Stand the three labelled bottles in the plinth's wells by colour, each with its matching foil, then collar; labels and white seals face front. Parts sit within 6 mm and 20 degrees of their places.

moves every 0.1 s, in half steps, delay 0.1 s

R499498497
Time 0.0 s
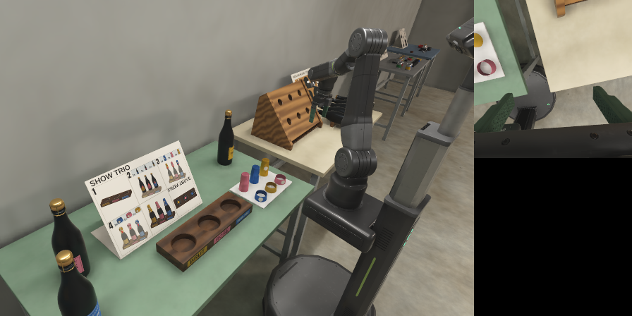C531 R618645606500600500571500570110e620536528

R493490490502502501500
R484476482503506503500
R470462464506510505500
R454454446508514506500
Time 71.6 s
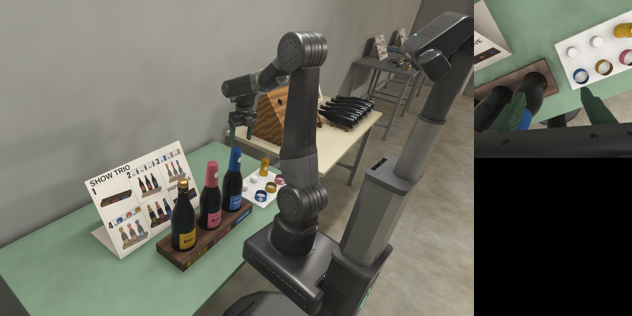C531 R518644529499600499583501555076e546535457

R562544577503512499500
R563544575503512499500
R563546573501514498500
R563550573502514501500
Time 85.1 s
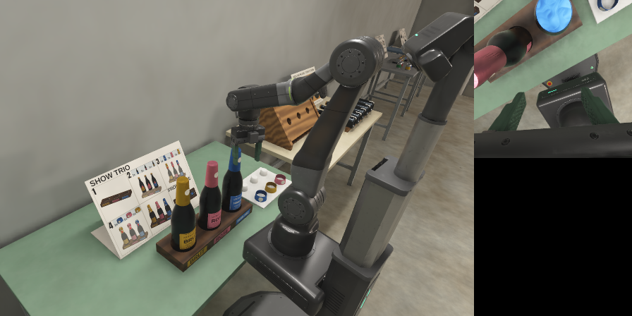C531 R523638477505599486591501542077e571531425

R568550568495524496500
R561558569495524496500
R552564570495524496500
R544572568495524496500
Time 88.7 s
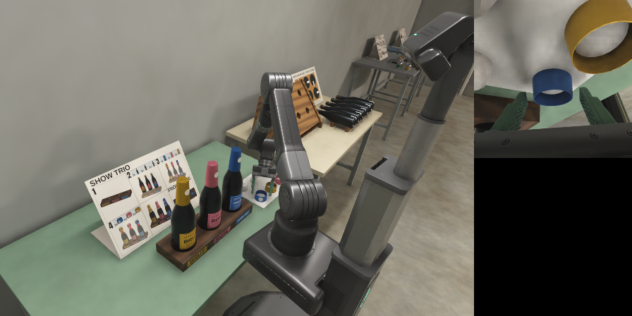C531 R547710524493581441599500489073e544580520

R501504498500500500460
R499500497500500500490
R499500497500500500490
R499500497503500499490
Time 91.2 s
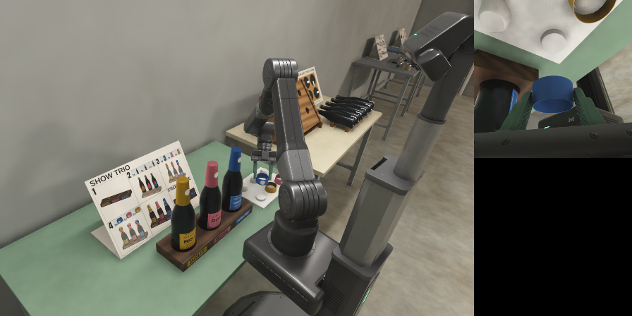C531 R545686523501581441600500502057e543564506

R481400489500472500500
R477400487498472499500
R477402487498472499500
R476402485499472502500
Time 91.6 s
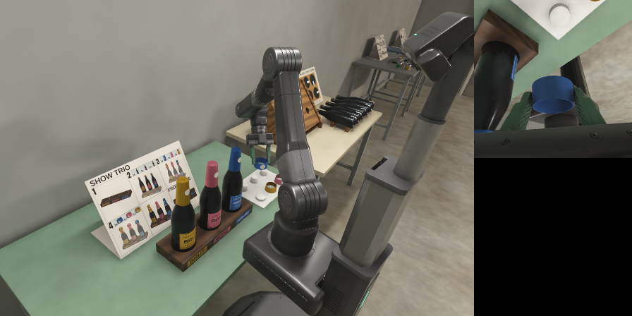C531 R541664521514581443597499523057e540552492

R475402482499472502500
R473404481498470499500
R468408479498470499500
R461410474498470499500
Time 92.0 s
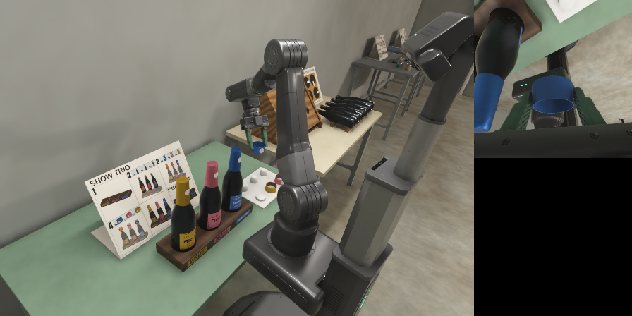C531 R535643518526581447590500544057e540544477

R454418466500468500500
R449430457500466500500
R443450447498466499500
R438472443498466499500
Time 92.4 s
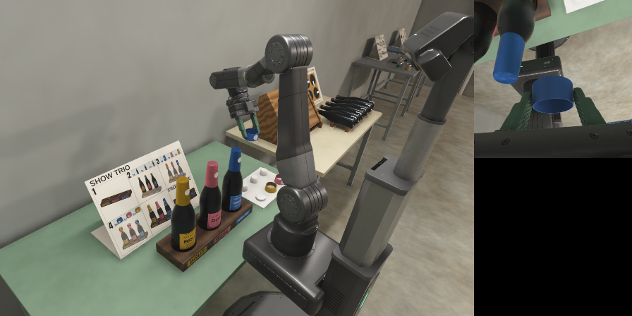C531 R525626510539581456576499565057e539538463

R444498448498472499500
R456516458499478502500
R472530474499484502500
R487532485499490502500
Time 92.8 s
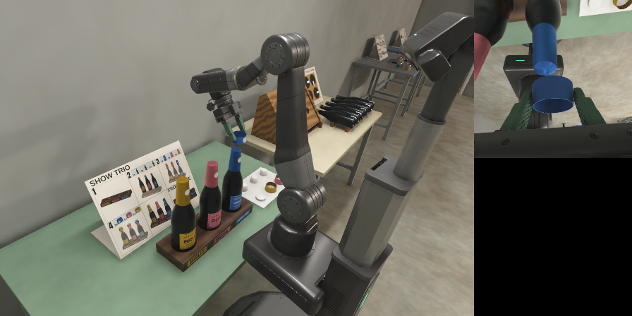C531 R514626500547580463562499578057e536537456

R496520494
R501506498
hold
hold
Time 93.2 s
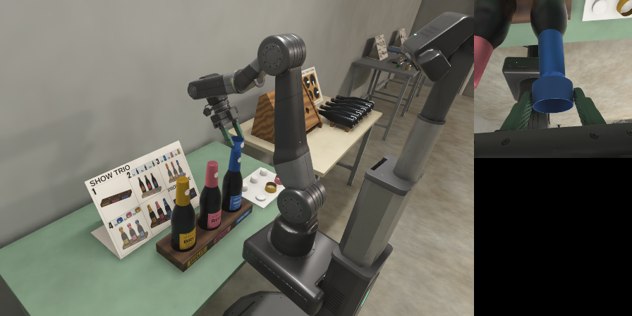C531 R512631498548580465559500581057e534538456

R503516499
R503534499
R502548501502502501500
R502556501
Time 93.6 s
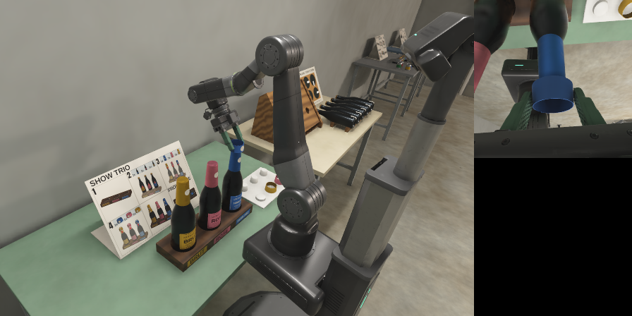C531 R513636499548580465559500581057e532538457

R503560499
R501560498
R501558498
R500556500
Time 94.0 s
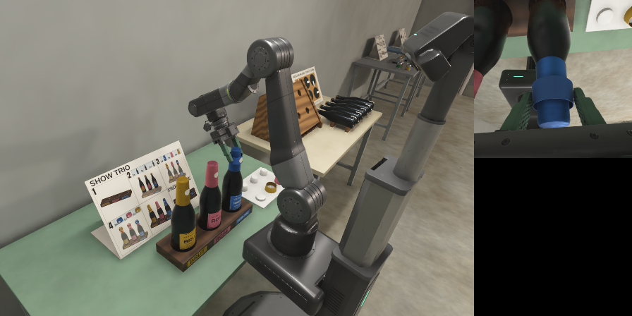C531 R513649499548581465560500580057e527542462

R501552498
R503542499
R503530499
R501520498
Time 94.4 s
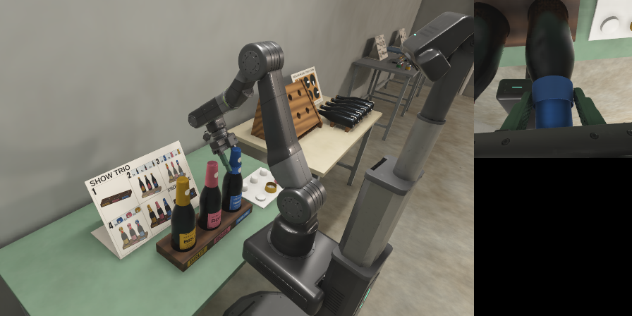C531 R513659499548581465560500580057e522545466

R501508498
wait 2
R502500501500498500519
hold
R503500499503500499500
hold
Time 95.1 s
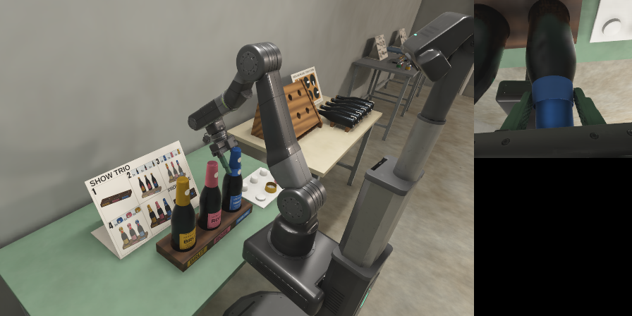C531 R512661499548580465559500580057e520546467

hold
hold
hold
hold
R500478500499500502500
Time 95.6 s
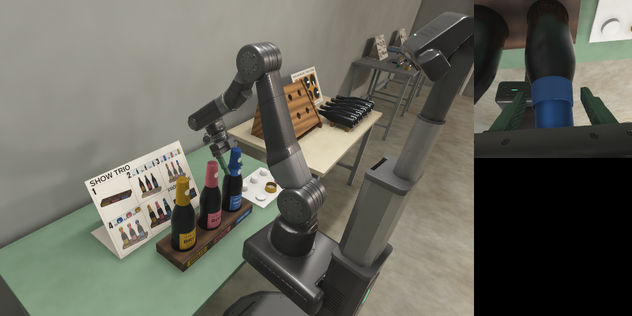C531 R513661499548581465559499580076e520546467

R500452500498502504500
R501426498501504503500
R503408499503506503500
R507400503504510506500
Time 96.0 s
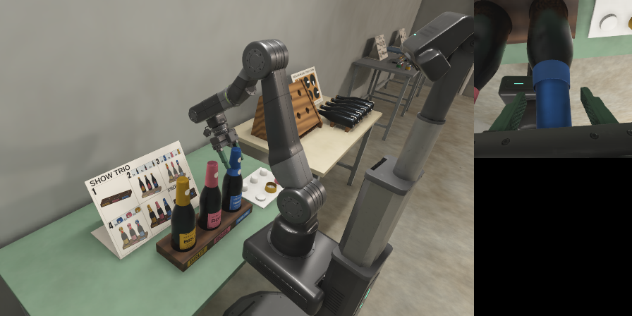C531 R512652499546581465561500580076e525543463

R516404509504512506500
R533422519505512504500
R551446528505512504500
R570474539506512505500
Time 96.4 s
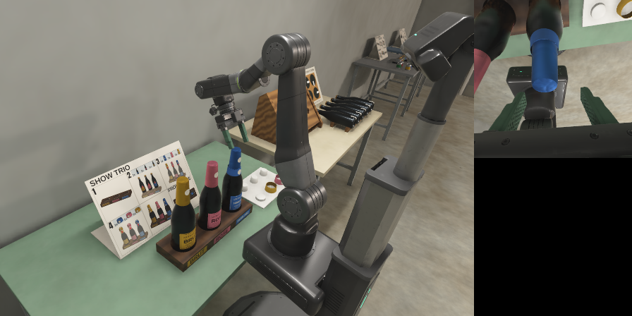C531 R516632501539585464567500574076e538537456

R582496546506512505500
R587516551506512505500
R584532552506512505500
R580546552506512505500
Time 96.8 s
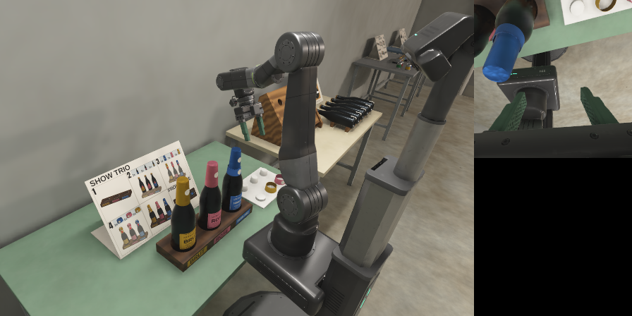C531 R530629510533588464573501569076e545535457

R574554554507512503500
R570560554507510503500
R566566552507510503500
R563572551507510503500
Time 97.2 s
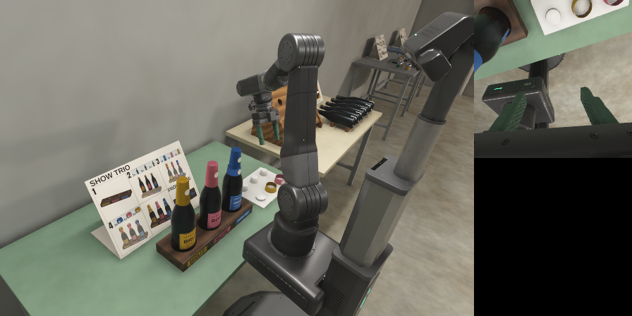C531 R547639522526590466579501561076e548538467

R561574550507510503500
R556578550507510503500
R555580549507510503500
R551582547507510503500
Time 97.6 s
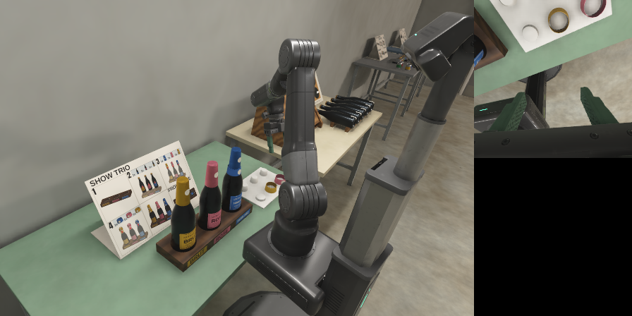C531 R562657535519593468584501554076e551544482

R549584547507510503500
R545586545507510503500
R541588541508508501500
R536590536508508501500
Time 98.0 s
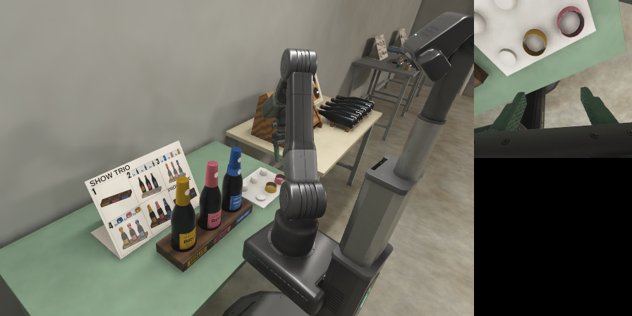C531 R572673544515594470588501548076e555555498

R530588531507508503500
R518572519505506502500
R508550506
R502524501
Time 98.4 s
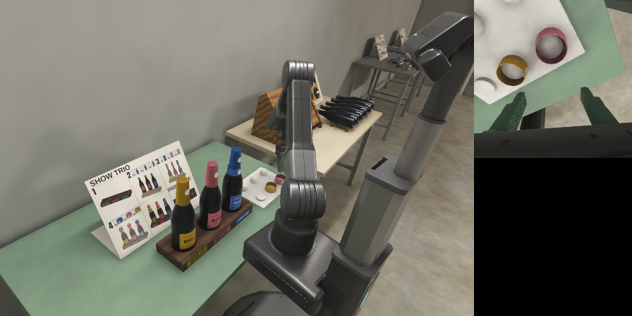C531 R579694553511596473591501542076e559566511

R500506500503500499500
hold
hold
R498502504495500498500
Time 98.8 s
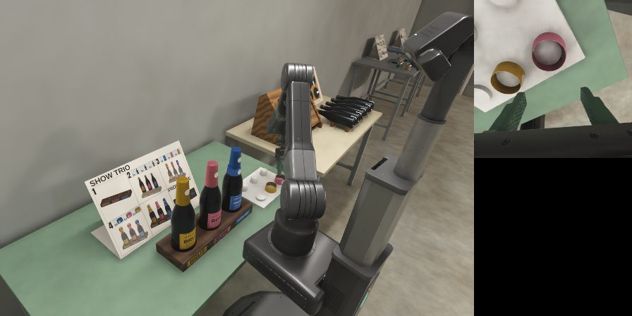C531 R580697553511596475591500542076e559568513

R496506509487500494500
R491514516478500490500
R488520521473500488500
R487526523471500487500
